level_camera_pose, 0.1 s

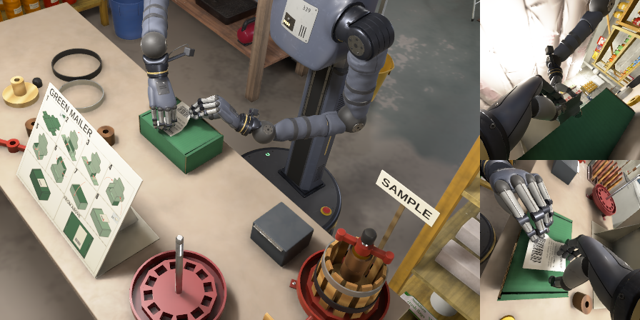R -121 1045 1145, -9 98 16, 39 18 -90, 49, tips 15 14 125, 21 77 125, 4 79 125, -12 81 122, -27 82 109. L -37 1031 1160, -96 28 -5, 29 94 -19, 0, tips 14 -41 124, 20 -53 126, 4 -53 125, -12 -48 122, -28 -50 110. Base. Camera 1140, 7 73 68, 100 -10 0
R470761536491598516539518410049t500500500i500500500m500500500r500500500l500500500 L491758540404528495529594481000t500500500i500500500m500500500r500500500l500500500 B500500500

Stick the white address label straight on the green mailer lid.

R469763537490598518539520410055i499509501m500504501r500499500 L491758540404528496529594481004t500504500i500496500m500496500r500495500l500495500
